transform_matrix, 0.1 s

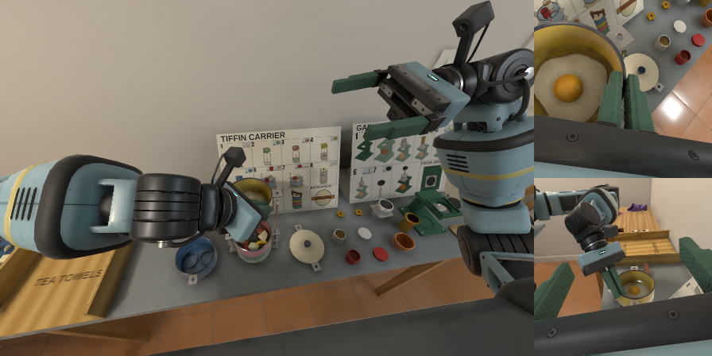R 430 -179 455, -2 99 -12, 99 4 17, 110. L 404 -33 251, 41 -59 -70, -81 -58 1, 5. Base. Head -7 45. Camera 178 -10 570, 70 -9 -71, -13 -99 0
right matrix: -0.170 0.985 -0.017 0.430 0.117 0.037 0.992 -0.179 0.978 0.167 -0.122 0.455; gripper: 0.110
left matrix: 0.412 -0.814 0.409 0.404 -0.561 -0.581 -0.590 -0.033 0.718 0.014 -0.696 0.251; gripper: 0.005
base: 0.000 0.000 0.000
head: -0.128 0.784

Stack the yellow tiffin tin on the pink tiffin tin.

right matrix: -0.170 0.985 -0.017 0.430 0.117 0.038 0.992 -0.179 0.978 0.167 -0.121 0.454
left matrix: 0.411 -0.814 0.411 0.402 -0.564 -0.581 -0.587 -0.032 0.716 0.009 -0.698 0.251; gripper: 0.000
